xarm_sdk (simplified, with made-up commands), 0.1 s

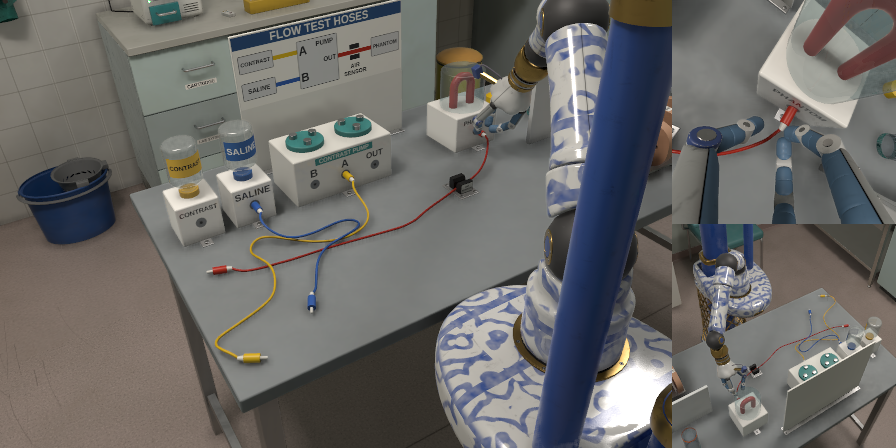R 628 -336 77, 52 2 -86, 3 -100 0, 18, tips 0 -34 146, 8 4 147, -7 4 147. Base. Camera -355 570 720, 74 -37 -57, -48 -87 -6
arm.set_servo_cartesian([628.4, -335.9, 76.6, -179.9, -31.0, 1.9])
arm.set_gripper_position(108)
arm.move_thumb(0.0, -34.1, 146.2)
arm.move_index(7.6, 4.2, 147.0)
arm.move_middle(-7.2, 4.2, 146.8)
base.move(0.0, 0.0, 0.0)

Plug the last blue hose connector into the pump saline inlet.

arm.set_servo_cartesian([611.5, -298.3, 86.4, -179.5, -30.6, 11.3])
arm.set_gripper_position(104)
arm.move_thumb(0.0, -34.3, 146.2)
arm.move_index(6.5, 4.4, 146.6)
arm.move_middle(-7.4, 4.3, 146.5)
